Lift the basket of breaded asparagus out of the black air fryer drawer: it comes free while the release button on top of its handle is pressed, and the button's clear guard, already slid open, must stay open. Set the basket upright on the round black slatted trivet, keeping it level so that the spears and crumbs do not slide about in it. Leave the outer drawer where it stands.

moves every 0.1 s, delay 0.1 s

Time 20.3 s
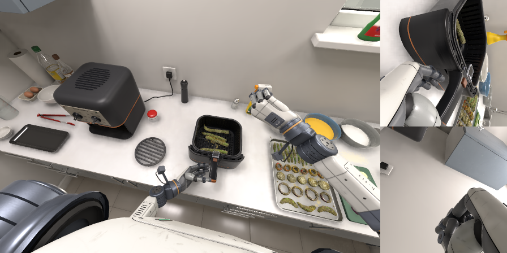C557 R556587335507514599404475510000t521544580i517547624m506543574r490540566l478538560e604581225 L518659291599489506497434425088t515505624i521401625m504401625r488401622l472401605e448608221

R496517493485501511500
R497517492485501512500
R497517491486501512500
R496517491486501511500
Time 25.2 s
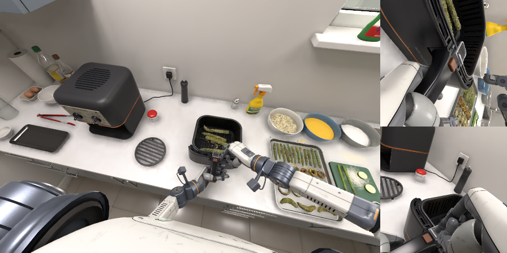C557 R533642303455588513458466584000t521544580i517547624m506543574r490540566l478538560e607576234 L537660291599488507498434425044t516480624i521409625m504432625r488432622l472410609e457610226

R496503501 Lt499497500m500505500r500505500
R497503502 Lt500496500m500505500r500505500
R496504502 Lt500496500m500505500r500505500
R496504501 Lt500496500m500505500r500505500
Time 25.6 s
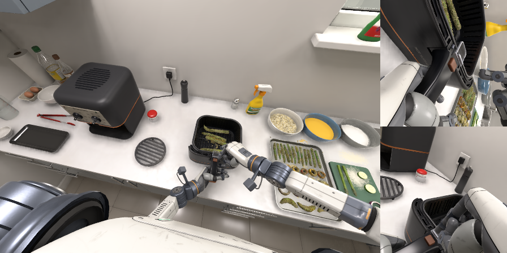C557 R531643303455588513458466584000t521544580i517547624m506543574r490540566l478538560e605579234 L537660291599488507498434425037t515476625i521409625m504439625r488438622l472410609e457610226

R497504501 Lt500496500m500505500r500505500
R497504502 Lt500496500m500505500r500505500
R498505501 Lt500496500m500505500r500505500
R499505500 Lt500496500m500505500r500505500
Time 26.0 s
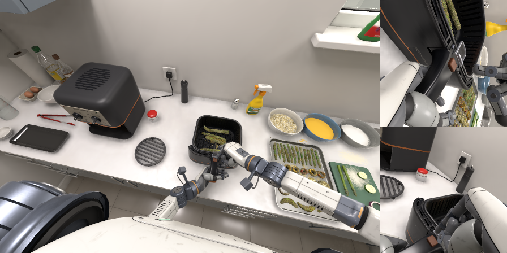C557 R530645304455588514458466584000t521544580i517547624m506543574r490540566l478538560e604581235 L537660291599488507498434425029t515471625i521409625m504445626r488444622l472410609e457610226

R499505500 Lt500496500
R499505501 Lt500496500
R500505500 Lt500496500
R500504500 Lt500496500
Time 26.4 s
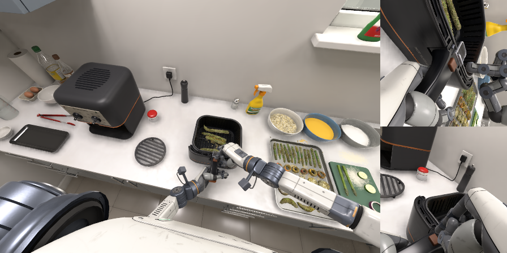C557 R529647304455588513458466584000t521544580i517547624m506543574r490540566l478538560e603582235 L537660291599488507498434425022t515466625i521409625m504450626r488449622l472410609e457610226

R500503500 Lt500496500
R500502500 Lt500496500
Lt500496500
Lt500496500
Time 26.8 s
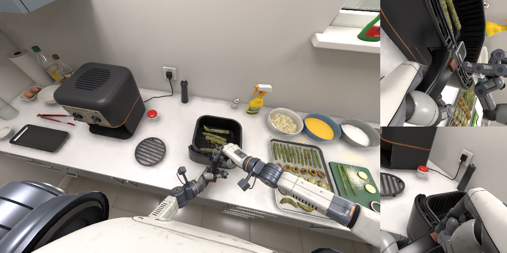C557 R529649304455588514458466584000t521544580i517547624m506543574r490540566l478538560e602583236 L537660291599488507498434425017t515461625i521409625m504450626r488449622l472410609e457610226

Lt500497498i500504500m500502499r500487500
Lt501488495i500510501m500504498
Lt502477488i499516500m500507496l500501500
R500502500 Lt503473485i499517499m501509495
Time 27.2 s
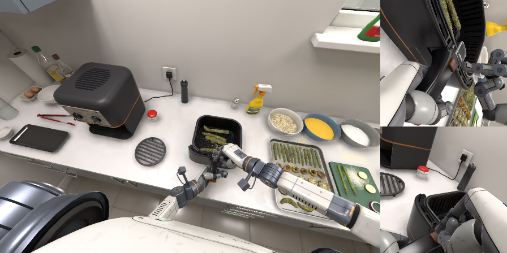C557 R529649304455588514458466584000t521544580i517547624m506543574r490540566l478538560e602583235 L537660291599488507498434425009t516456623i521413625m504451625r488440622l472410609e457610226

R499504499 Lt501482489i500513499l500502500
R499507499 Lt500489495i501511499m500505498r500501500l500502501
R500509500 Lt498492497i501508499l500503501
R500510500 Lt498491496r500502500l501502500
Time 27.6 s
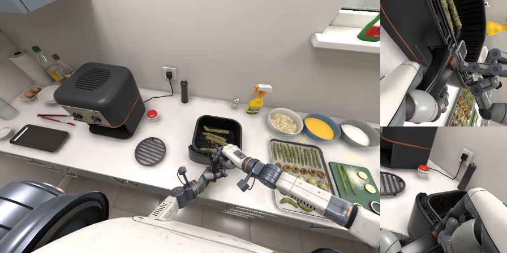C557 R529650304455588514459466584000t521544580i517547624m506543574r490540566l478538560e602584236 L537660291599488507498433426000t519441616i520425625m505458621r488436622l472412609e457610226

R500510500 Lt499487494i501507499m500502500r500503500l501500500
R500509500
R500508499
R501507499
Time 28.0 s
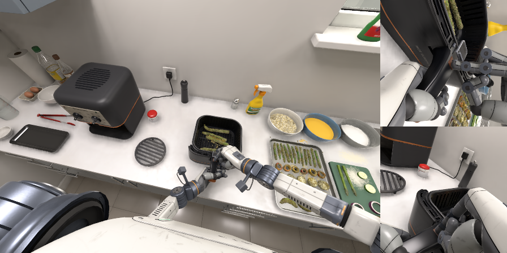C557 R529653304455588514459465584000t521544580i518546624m506543574r490540566l478538560e601585237 L537660291599488507497433426000t518441617i520427624m505461621r488440622l473413610e457610226

Lt498488494i501507500l500499500
Ri499503501
hold
Ri499504501
R501506499i499504501 L500497502
R501504500 L500495502
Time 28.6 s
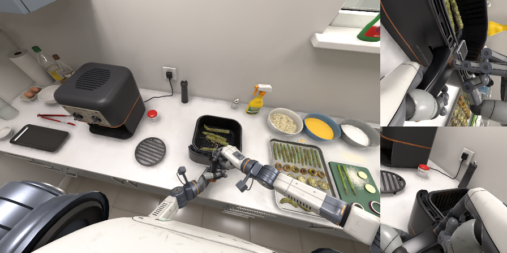C556 R529653305454588514459465584000t521544580i517546624m506543574r490540566l478538560e601585237 L537660291599488508497432426000t517442618i520426624m505462621r488440622l473412610e457610227

R501502501i499505502 L500493502
R501500501 L500492501
R502499500 L501490500t498489494i502510499
R502499499 L502490500
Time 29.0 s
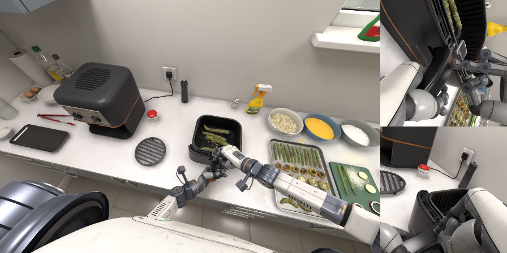C557 R529652304455588514459465584000t521544580i517548624m506543574r490540566l478538560e601585236 L537659291599487508497432427000t517441618i519425624m505462621r488440622l473412610e456610226

R501498499i500502501 L501489500
R501497499 L501489500
R502490498499500500500i499503501 L501488499t497490495
R504482495i499503501 L502485500
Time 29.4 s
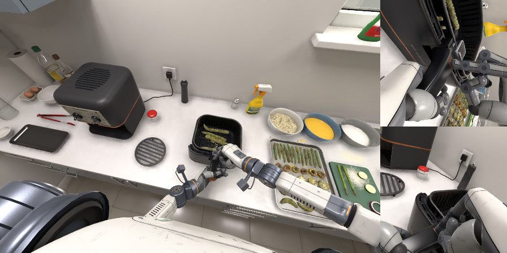C557 R529650304455588514459465584000t521544580i517548625m506543574r490540566l478538560e602584236 L537656291599487508497431427000t517441618i519425624m505462621r488440622l473412610e453610226

R510473491498499502500 L502481499
R516466489497498505500i500499500 L500478500
R520469488497498506500i500497499 L500478500
R521476488497498507500e514458503 L501480501
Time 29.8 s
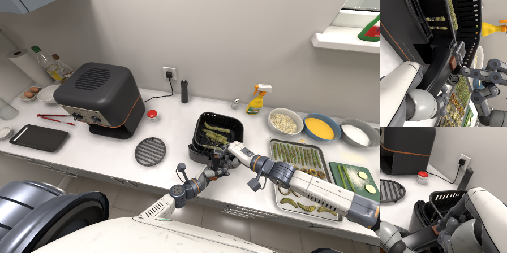C557 R533639301452587511458466584000t521544580i517550625m506543574r490540566l478538560e608572235 L537649291599488508498432427000t517442619i519425624m505462621r488440622l473412610e445610228

R521479488497498507500e510465497 L501480501
R525479484497497508500e508469489 L501477500
R531479480496496510500e506476480 L501474500503501500500t497490494
R533483478495495510500e504483476 L500474500
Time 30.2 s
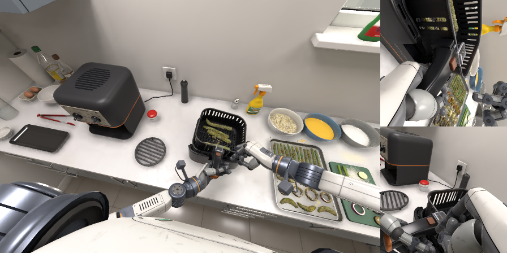C557 R543628295442582506459465584000t521544580i517548625m506543574r490540566l478538560e613556233 L537641291599489508498432427000t517441619i519425624m505462621r488440622l473412610e434609239

R531488478494495509500e501492479 L500476500
R525493482495496508500e500497485 L501480499t497492496
R520496486497497506500 L501483500
R514498492498498504500 L500488500
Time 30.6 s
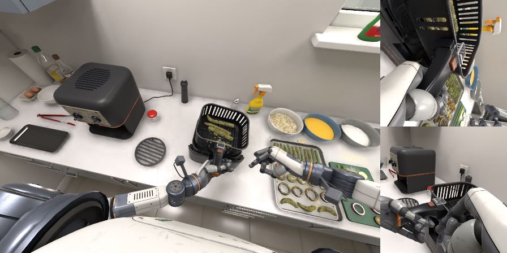C557 R555622287433574497458466584000t521544580i517548625m506543574r490540566l478538560e614551224 L537633291599489508498432427000t516441618i519425624m505461621r488440622l473412610e428607249

R509500496 L500491501
R503501498499500501500
R501500499500500501500 L500497500505500500500
hold
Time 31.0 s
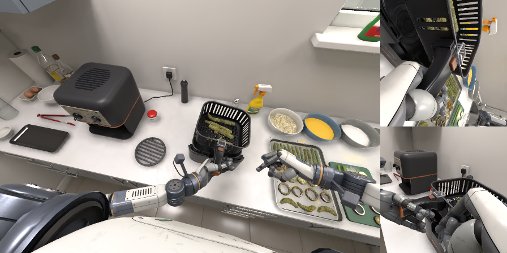C557 R560622283429570493459466585000t521544580i517548625m506543574r490540566l478538560e614551223 L537629291599489508498432427000t516441618i519425624m505461621r488440622l473412610e427606251

L501498500505500501500
hold
Lt496492496
L500498500504500500500
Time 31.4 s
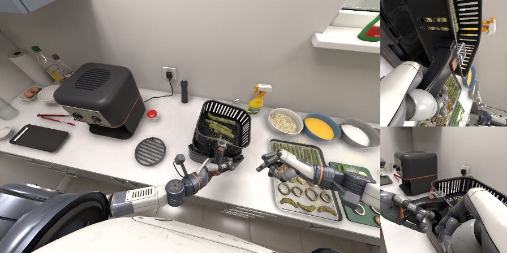C557 R560622283429570493459466584000t521544580i517548625m506543574r490540566l478538560e614551223 L537629291599489507498433426000t516441618i519425624m505461621r488440622l473412610e427606251

hold
L499497499
L496496499504498499500
L491495499505495498500
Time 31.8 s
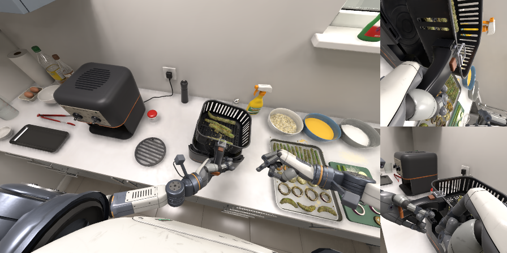C557 R560622283429570493459466584000t521544580i517548625m506543574r490540566l478538560e614551223 L537629291599489507498434425000t515442619i519425624m505461621r488440622l473412610e427606250

R500500499 L487494497505493496500
L484492496505491495500e499498463
L480493496505489495500e500495458
L476495497505487495500e501493460
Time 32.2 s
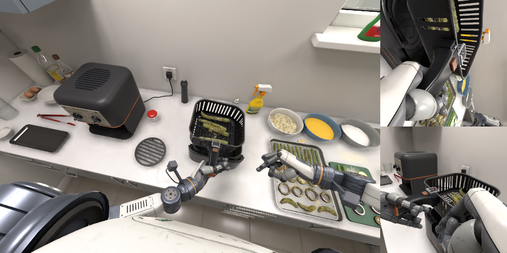C557 R560622283429570493459466584000t521544580i517548625m506543574r490540566l478538560e614551223 L531627290597483516502435424000t515442619i519425624m505461621r488440622l473412610e426605238

L475498497505486495500e498493473
L477498497505486496500e494494489
L477497499506486498500e494495494
L476498500505486499500e496495492
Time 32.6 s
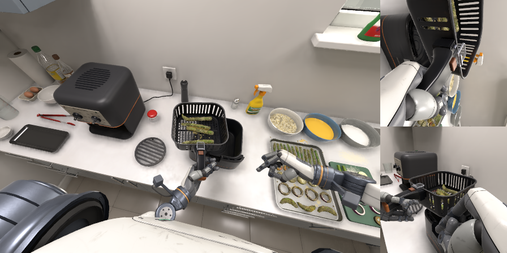C557 R560621283429570493459466584000t521544580i517548625m506543574r490540566l478538560e614551223 L521627289590476535512436424000t515442619i519425624m505461621r488440622l473412610e425602226

L476499502504485500500e498495490
L476499503504485501500e500495489
L476499504504485501500t497493496i503511499e501496489
L476500505503486501500e501497490
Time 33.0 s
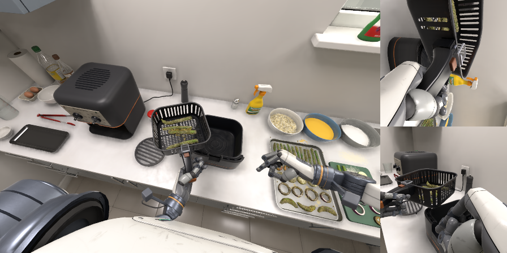C557 R560622283429570493459466584000t521544580i517548625m506543574r490540566l478538560e614551223 L509627290580473554527436428000t515442619i519425624m505461621r488440622l473412610e424600221

L475502507503485502500e502498491
L474503507503485502500e503498492
L473504508503485502500e503499494
L473508509502486502500e504500496
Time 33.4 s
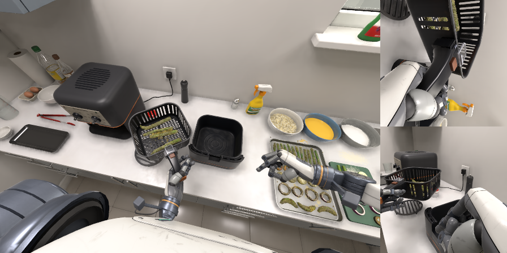C557 R560621283429570493459466584000t521544580i517548625m506543574r490540566l478538560e614551223 L498627293567473570542437435000t515442619i520426624m505461621r488440622l473412610e425598216

L474517510502486502500e507504499
L479527508502488502500e510508504
L487537505503493502500e513512510
L496540502e514512513
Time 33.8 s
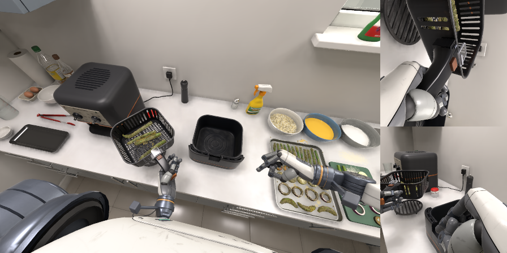C557 R560621283429570493459466584000t521544580i517548625m506543574r490540566l478538560e615551223 L486635297551473582554436445000t515442618i520426624m505461621r488440622l473412610e429600216

L500537501e514511514
L500529501e512509512
L501521500e510505508
L501514500e508503506
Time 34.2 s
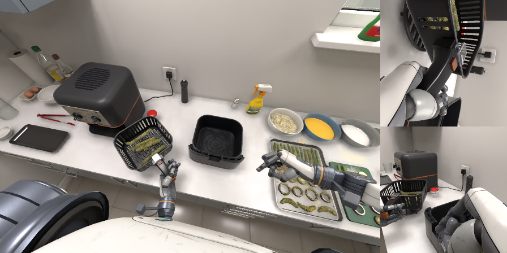C557 R560621283429570493459466584000t521544580i517548625m506543574r490540566l478538560e614551222 L484651298549471582554436445000t515442618i520426624m505461621r488440622l473412610e435606222

L500509501e505501504
L500507500e503501503
L501505500e502500502
L501504500e502500502
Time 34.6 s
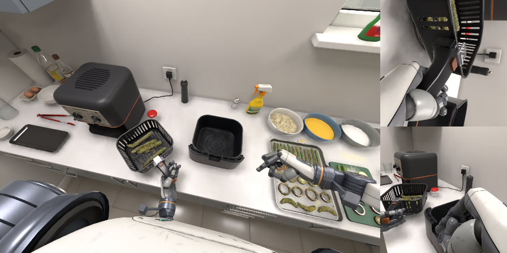C557 R560621283429570493459466584000t521544580i517548625m506543574r490540566l478538560e614551223 L484657298549472582554436445000t515442619i520426624m505461621r488440622l473412610e438607225

L500504500501499504500e502499502
L500503500501499505500e502499501
hold
L500500500501500504500
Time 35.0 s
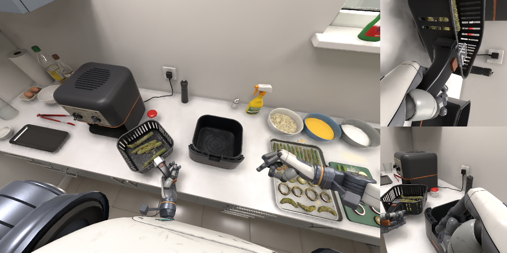C557 R560621283429570493459466584000t521544580i517548625m506543574r490540566l478538560e614551223 L484659298549473583555436446000t515442619i520426624m505461621r488440622l473412610e439608226

hold
hold
L500500500500500500500t499496498i501506499
Lt500499500i500501500
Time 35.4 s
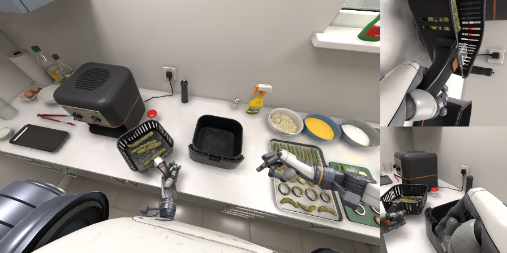C557 R560621283429570493459466584000t521544580i517548625m506543574r490540566l478538560e614551223 L484659298550474583556437447000t515442619i520426624m505461621r488440622l473412610e439608225

Lt500502500i500498500m500498500r500498500l500498499
Lt499504500i500496500m499496500r500496500l500496499
Lt498513502i500492501m498487502r500492500
Lt498534505i501477502m496467506r500486500l499485494
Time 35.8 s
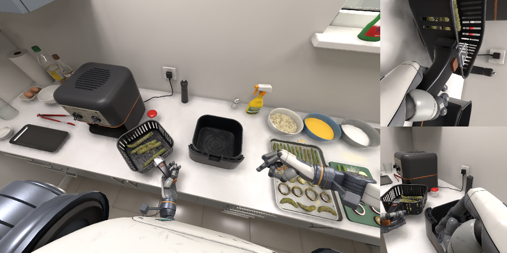C557 R560621283429570493459466584000t521544580i517548625m506543574r490540566l478538560e614551223 L484659298549474583556436447000t517443619i520424623m505461620r488439622l473413610e439608226

Lt499558503i501467498m498456505r500473500
Lt500560497i501480498m499467502r500477500l500490495
Lt500534497i500494499m500479500l500495497
L500499500t500504500i500503501m501489499r500494499
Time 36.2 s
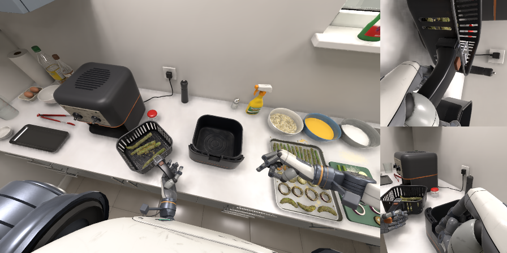C557 R560621283429570493459466584000t521544580i517548625m506543574r490540566l478538560e614551223 L484659298550474583556437447079t515499624i521392623m502418626r488412622l472398604e439608226

L499500499t500490503i500505502
L496501496t500491502i500507501m502497499
L493501493i500508501
L489501490i500507500l500501501
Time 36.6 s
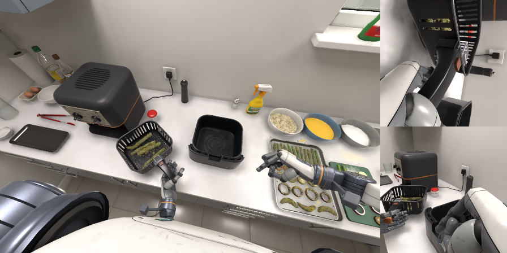C557 R560621283429570493459466584000t521544580i517548625m506543574r490540566l478538560e614551223 L483659297550474583556437447084t515501624i521398625m503407625r487406621l472395602e439608225

L486501487i500505500l500503502
L483500484l500505503
L481500481l500507503
L480500480l500507503
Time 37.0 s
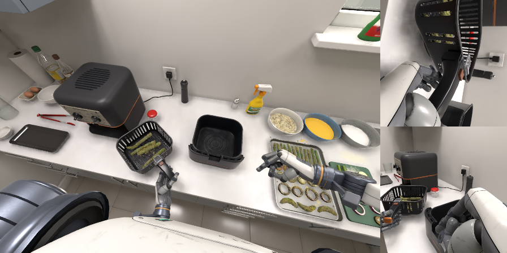C557 R560621283429570493459466584000t521544580i517548625m506543574r490540566l478538560e614551223 L478659292550474583556437447079t515500624i521406625m504407625r487406621l472398604e435606223

L481498481i501501500
L482493481
L485489482
L489488485
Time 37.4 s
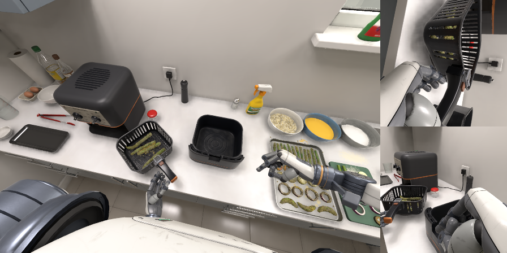C557 R560621283429570493459466584000t521544580i517548625m506543574r490540566l478538560e614551223 L470658284550474583556437447078t515500624i521407625m504407625r487406621l472405607e429602219

L492489488
L494491492
L496494495
hold
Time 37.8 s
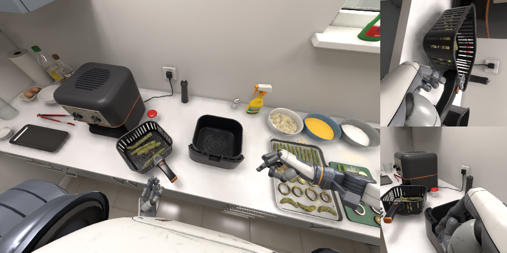C557 R560621283429570493459466584000t521544580i517548625m506543574r490540566l478538560e614551223 L465653278550474583556437446078t515500624i521407625m504407625r487406621l472405607e424597216

L500500499
hold
hold
hold
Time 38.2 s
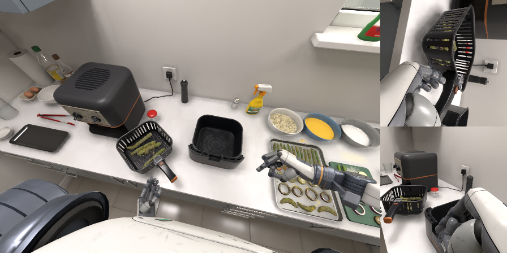C557 R560621283429570493459466584000t521544580i517548625m506543574r490540566l478538560e614551223 L465653277550474583556437446078t515500624i521407625m504407625r487406621l472405607e424597215

hold
hold
hold
hold
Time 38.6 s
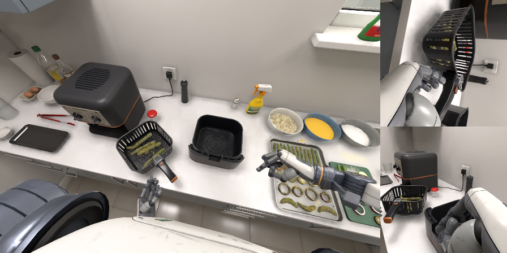C557 R560621283429570493459466584000t521544580i517548625m506543574r490540566l478538560e614551223 L465653277550474583556437446078t515500624i521407625m504407625r487406621l472405607e424597215

hold
hold
hold
hold
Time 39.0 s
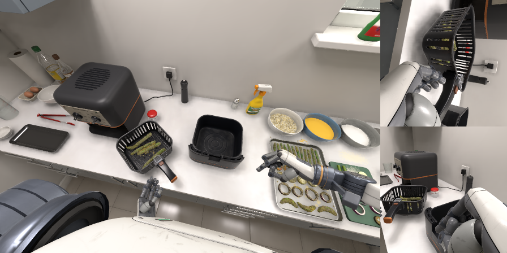C557 R560621283429570493459466584000t521544580i517548625m506543574r490540566l478538560e614551223 L465653277550474583556437446078t515500624i521407625m504407625r487406621l472405607e424597215

done
